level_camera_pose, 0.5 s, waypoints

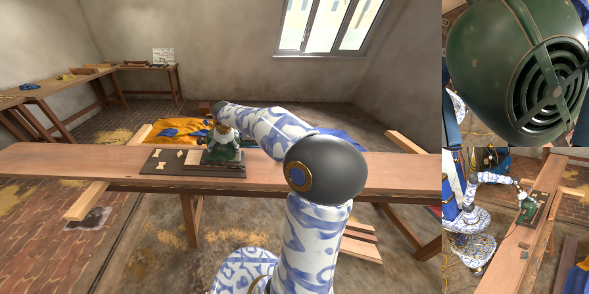R 15 433 556, 3 87 49, 89 -25 39, 139, tips 0 -78 147, 73 43 142, -60 34 148. Base. Head 1 39. Camera 661, 0 63 77, 100 0 0
R504608389503587549589475539139t500500500i500500500m500500500 B500500500 E500500

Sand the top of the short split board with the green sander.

R503608389503586551589474538131t500498500i501500501m499500501 E499500
